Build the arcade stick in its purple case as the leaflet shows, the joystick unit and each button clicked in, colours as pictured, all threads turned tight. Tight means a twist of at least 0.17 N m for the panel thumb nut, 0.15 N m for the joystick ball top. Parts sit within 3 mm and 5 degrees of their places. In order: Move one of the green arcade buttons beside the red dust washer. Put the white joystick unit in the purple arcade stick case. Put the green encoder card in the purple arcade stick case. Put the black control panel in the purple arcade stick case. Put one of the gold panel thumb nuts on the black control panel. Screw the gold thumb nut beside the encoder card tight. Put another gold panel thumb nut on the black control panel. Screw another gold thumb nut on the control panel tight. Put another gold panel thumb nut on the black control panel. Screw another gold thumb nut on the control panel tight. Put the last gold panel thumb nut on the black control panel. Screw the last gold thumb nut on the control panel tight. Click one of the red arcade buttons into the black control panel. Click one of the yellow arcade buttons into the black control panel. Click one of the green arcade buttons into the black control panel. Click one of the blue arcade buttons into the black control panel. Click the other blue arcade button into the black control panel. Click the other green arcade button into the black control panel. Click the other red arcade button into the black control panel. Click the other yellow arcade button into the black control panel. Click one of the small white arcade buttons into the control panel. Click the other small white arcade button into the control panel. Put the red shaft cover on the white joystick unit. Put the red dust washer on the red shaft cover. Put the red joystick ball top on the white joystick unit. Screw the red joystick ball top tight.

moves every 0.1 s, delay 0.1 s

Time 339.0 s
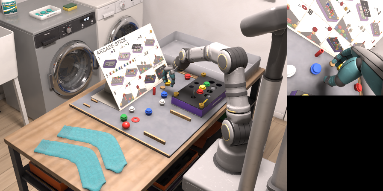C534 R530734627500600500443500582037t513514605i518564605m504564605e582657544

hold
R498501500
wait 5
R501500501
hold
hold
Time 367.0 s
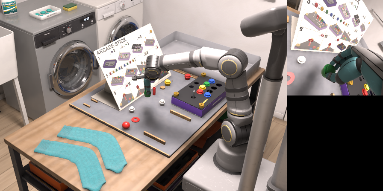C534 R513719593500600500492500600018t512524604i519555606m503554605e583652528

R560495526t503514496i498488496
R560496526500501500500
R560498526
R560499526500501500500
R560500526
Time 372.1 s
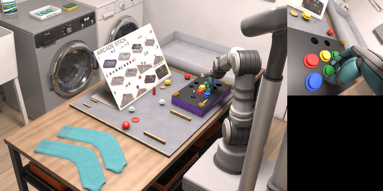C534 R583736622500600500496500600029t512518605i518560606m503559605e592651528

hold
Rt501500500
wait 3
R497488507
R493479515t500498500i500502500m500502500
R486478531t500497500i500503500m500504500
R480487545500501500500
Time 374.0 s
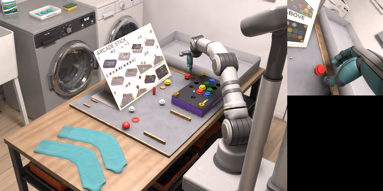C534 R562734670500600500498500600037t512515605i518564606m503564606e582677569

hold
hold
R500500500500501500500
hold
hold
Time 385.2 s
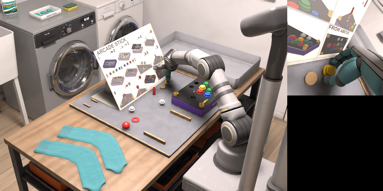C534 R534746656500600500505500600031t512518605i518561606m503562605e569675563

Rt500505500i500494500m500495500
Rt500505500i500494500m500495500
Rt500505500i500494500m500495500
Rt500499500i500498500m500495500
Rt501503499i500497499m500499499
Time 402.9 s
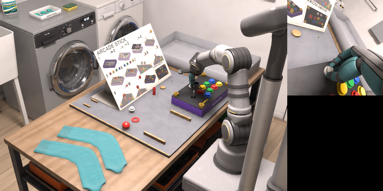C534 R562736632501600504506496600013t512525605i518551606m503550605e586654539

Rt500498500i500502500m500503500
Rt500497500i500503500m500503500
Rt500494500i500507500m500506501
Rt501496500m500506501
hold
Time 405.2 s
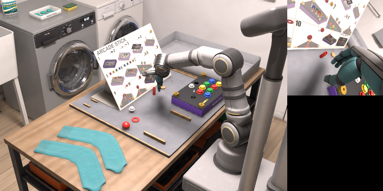C534 R515729608501600502506498600032t512517605i518562606m503562605e576655537

R447507473
R447509473
R450512475
R458512479499500500500
R469511484
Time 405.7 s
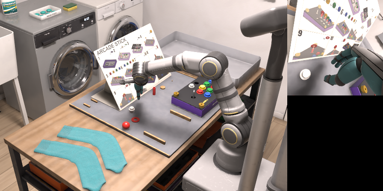C534 R493734597500600500505500600032t512517605i518562606m503562605e564662541

R482507491
hold
hold
hold
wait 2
R501499501
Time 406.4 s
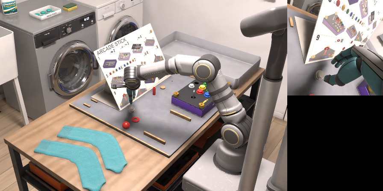C534 R490735595500600500505500600032t512517605i518562606m503562605e561664541

hold
R501499501
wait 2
R501504501
R501509500
R501517500
R500521500
R500521501
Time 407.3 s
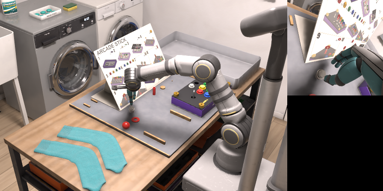C534 R490739595500600500505500600032t512517605i518562606m503562605e560664542

R500517501
R500514500
R501511500
R500508500
hold
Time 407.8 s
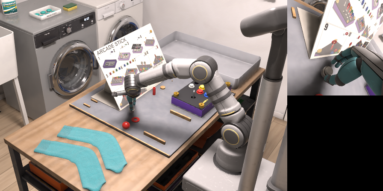C534 R490746595500600500505500600032t512517605i518562606m503562605e558666543

hold
Rt500505500i500495500m500497500
Rt500507500i500493500m500494500
Ri500493500
Rt500506500i500492500m500494500
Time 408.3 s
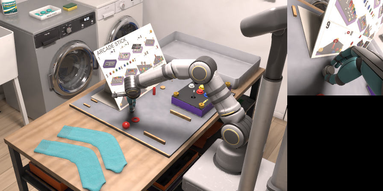C534 R490746595500600500505500600024t512521605i518557606m503558606e558666543

Rt500505500i500493500m500494500
Rt500505500i500492500m500494500
Rt500500499i500493499m500494500
Rt500504499m500499499
Rt501510497i500493497m501498498
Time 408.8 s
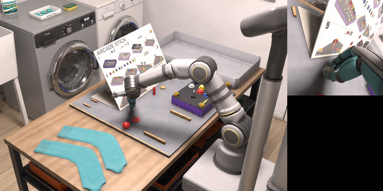C534 R490746595500600500505500600015t512523605i518550607m503551606e558666543

Rt502517495i499491496m501498498
Rt502518494i499490496m501497498
Rt503517495m500496499
Rt503515496i499488496
R501500501
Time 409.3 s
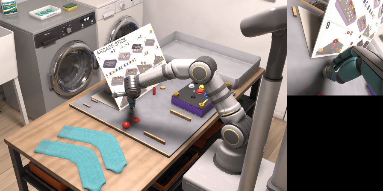C534 R490746595500600500505500600012t512526604i518551606m504550605e558666543

hold
hold
R501484501
R504468503500499500500
R515456510
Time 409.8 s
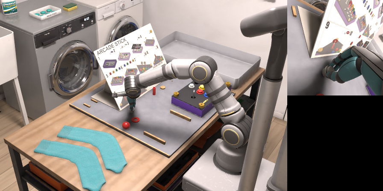C534 R490744595500600500505500600012t512526605i518551606m503550605e560665542

R528457517
R541465524
R549474528500499500500
R553484531
R555489532
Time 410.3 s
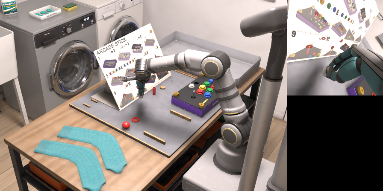C534 R508727605500600500503500600012t512526605i518551606m503550605e573657538

R555493532
R555495532500499500500
R555497533
R555498533
R555498533500499499500
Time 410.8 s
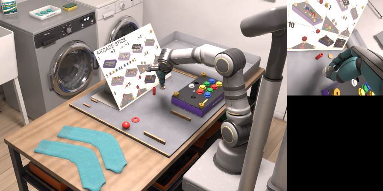C534 R532725619499600500502500600012t512526605i518551606m503550605e582654535

R556500532
R555500532
R555502532500499500500
R555504532e515503514
R553507531
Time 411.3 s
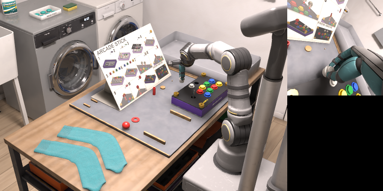C534 R554725632500600500500500600012t512526605i518551606m503550605e587654538

R544513526
R531518518
R516516510
hold
hold
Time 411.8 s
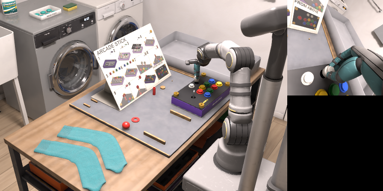C534 R569731641500600500500500600012t512526605i518551606m503550605e590656544

hold
hold
R500500500500499500500
R500502500501500500500
R499505499503500499500
R498508499504501498500
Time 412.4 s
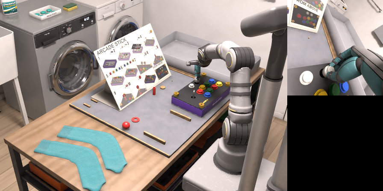C534 R570732641500600501500499600012t512526605i518551606m503550605e590656544

R498510499t504514496m500496498
R499512499
R499515500
R500516500
R500517500
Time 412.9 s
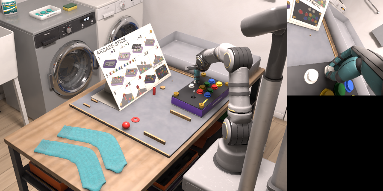C534 R569737641502600504501496600012t513526605i518551606m503549604e589656545

R499517500
R500517500499500500500t501515495m500498499
R500511500
R500501500
R500496500
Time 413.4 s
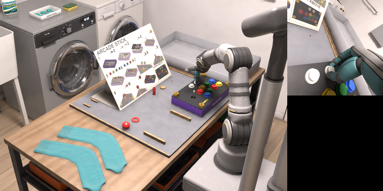C534 R569737641501600505500495600012t513526604i518551606m503550604e588656545

R500495500
R499496500
Rt501513496i499488496
Rt501514496
hold
Rt501507498i500494498m500499499
Rt500500499i500501500m500500501
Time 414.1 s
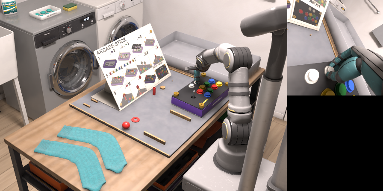C534 R569737641501600504501496600012t513526605i518551606m503550604e589656544

Rt500499500m500501500
Rt500499500i500502500m500502500
Rt500498500i500503500m500503500
Rt500497500i500503500m500504500
Rt500494500i500508499m500506500
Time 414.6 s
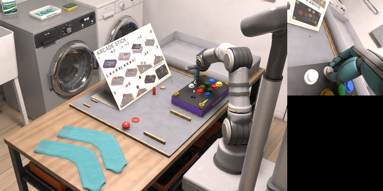C534 R569736641501600504500496600017t512524604i518554606m503553605e589656544

Rt500496500i500506499
Ri500504499
Rm501502501
hold
Ri500499500
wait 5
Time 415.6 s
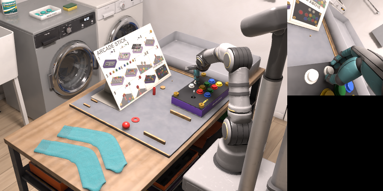C534 R569736641501600504500496600026t512520604i518558605m504559606e589656544

hold
R493489499
R484479498
R467478495499500500500
R452486493
R442494491498499501500
R438498491
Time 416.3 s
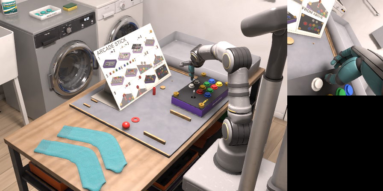C534 R557730639501600503500497600026t512520604i518558605m504559606e585656543

R438500491
R438502491499500500500
R438504491498500500500
R440506491498499501500
R449506492
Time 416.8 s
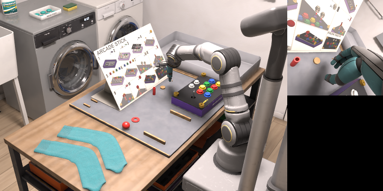C534 R529730634501600501500499600026t512520604i518558605m504559606e575661548

R461506494
R478504496
hold
R499500500
hold
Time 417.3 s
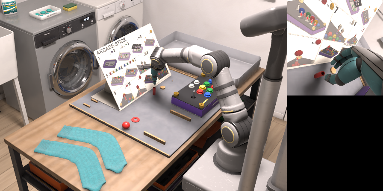C534 R516732632500600500499500600026t512520604i518558605m504559606e570664550

hold
R500504501
R500510501
R500517501
R500520501
R500519501
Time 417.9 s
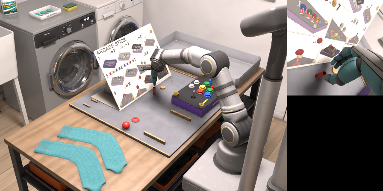C534 R516736632500600500499500600026t512520604i518558605m504559606e569665551

R500517501e499505506
R501513501
R501512500
hold
R500504500
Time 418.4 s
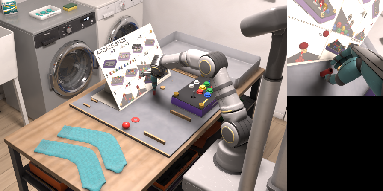C534 R517743633500600500499500600026t512520604i518558605m504559606e568666552

hold
Rt500503500i500498500m500497500
Rt500505500i500495500m500494500
Rt500505500
Rt500505500i500495500m500494500
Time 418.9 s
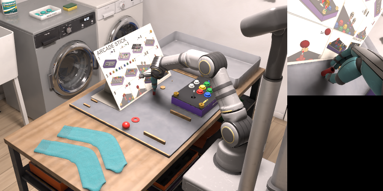C534 R516744633500600500499500600018t512523604i518555605m504554606e568666553

Rt500504500i500495500m500494500
Rt500504500i500495500m500494500
Rt500504500i500495500m500494500
Rt500505500i500495500m500494499
Rt500502499i500499499m500499499
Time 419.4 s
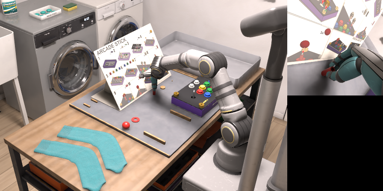C534 R516743633500600500499500600008t512527605i518549606m504546606e568666553

Rt501506498i499497499m500499499
Rt501510497i499495498m500498499
Rt501509497
Rm500496498
Rt500505499i500496499m500497499
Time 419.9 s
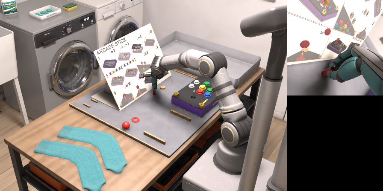C534 R516743633500600500499500600007t513529604i518549606m503547606e568666553

hold
hold
R500484500
R501468500
R506451497
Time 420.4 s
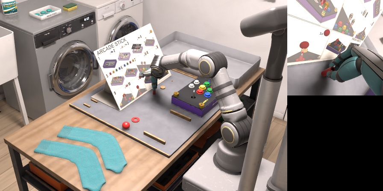C534 R517737633500600500499500600007t512528605i518549606m503546606e569665552

R513446494
R524448488
R534455483
R544468477
R550478474t501507498
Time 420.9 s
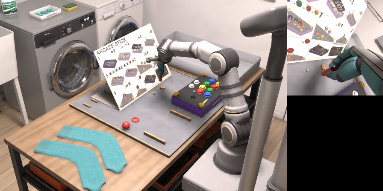C534 R530717626499600501499499600007t512528605i518549606m503546606e579656540

R554487472t501508497i499495498m500497498
R555493471t501509497
R555497471i499494498
R554501472
R548507475
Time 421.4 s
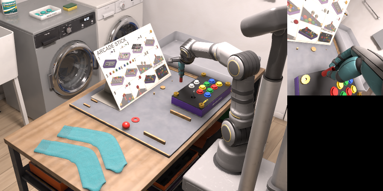C534 R554715613499600501499499600006t513529604i518549605m503546605e590650520

R539513480
R524511488
R511506495
Rt500505498i500496498m500498499
hold
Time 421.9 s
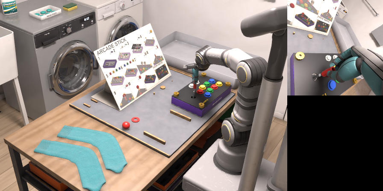C534 R562718609500600500499500600007t512528604i518548605m503546605e594650512

Rt500506499
R499501501
R499504500502500502500
R500508500504500503500
R500510499504500503500
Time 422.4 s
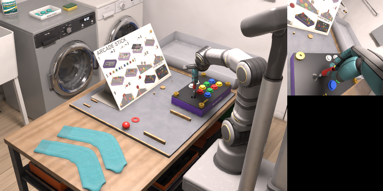C534 R562719609498600502499498600007t512528605i518548605m503546605e594650512

R500511500
R500511500
R500511501
R500508500
hold
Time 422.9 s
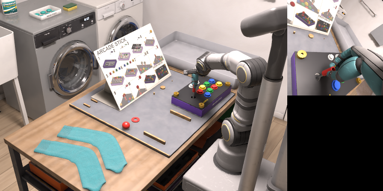C534 R562724608496600505499495600006t512528605i518548605m503546605e593650512

R500503500500500500500t501507498
Ri499495499
Rt501508497
R500501501
R500497501i500494498
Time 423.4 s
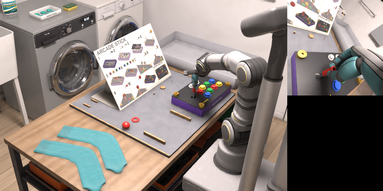C534 R562724608496600505499495600006t512529604i517549605m503547605e593650512

R500491500t500507498m501497499
R500486500
R500483500t500506498i499495498
R499488501t500505499i499496499m500498500
hold
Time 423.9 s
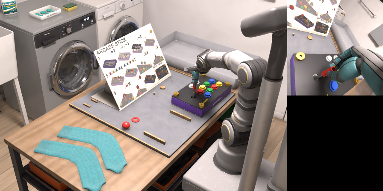C534 R562718608496600505499495600007t512528604i518548605m503547606e594650510

Rm500498499
Rt501506498
hold
R500501500
R500504500502500497500t501507498
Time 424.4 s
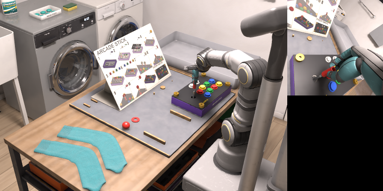C534 R562718608497600505499495600007t512528604i517548606m503547606e594650510

R500508499503500495500
R499511499503500495500
R499511500
R500511501
R500511501
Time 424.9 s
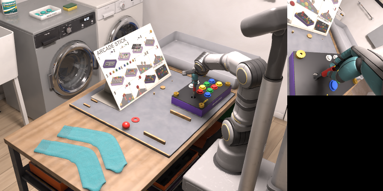C534 R562723608501600508499492600007t512528604i518548606m503547606e593650511

hold
hold
Ri500495498
Rt501508498i500494498
hold
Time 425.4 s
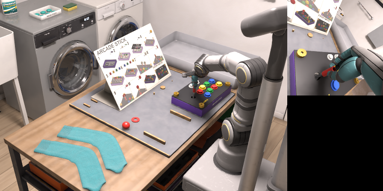C534 R562724608501600508499492600006t512528604i518548605m503547605e593650511

hold
R500497501m500497499
R500491500
R499486501
R499484500
